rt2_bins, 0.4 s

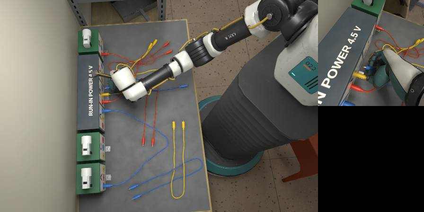R 462 -501 35, 48 4 -88, -56 -75 -35, 0, tips 17 35 106, 23 56 107, 7 45 62, -10 43 56, -22 42 50. Base. Camera 548 -57 1094, -18 -22 -96, -77 64 0

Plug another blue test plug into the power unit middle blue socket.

0 130 122 127 130 131 116 255 128 128 128 128 128 128 128 128 128 128 128 128 128 128 128 128 128 128
